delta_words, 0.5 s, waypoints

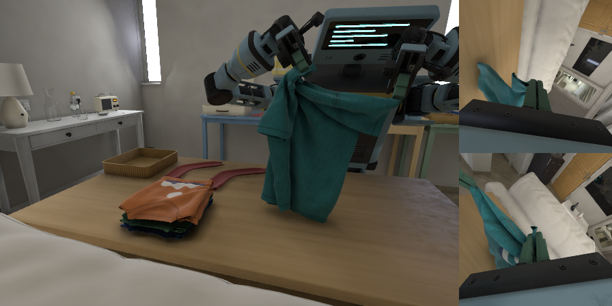R 175 -22 629, 7 51 -86, -59 -67 -45, 6. L 369 36 579, -48 57 -66, -17 -80 -57, 2. Base. Camera 354, 0 27 96, 100 0 0

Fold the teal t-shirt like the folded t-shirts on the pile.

R right 21 down 41 away 59 tipaway 6 ccw 8 tipright 1 close 1 L right 26 down 35 away 57 tipaway 7 cw 4 open 1 B500500500
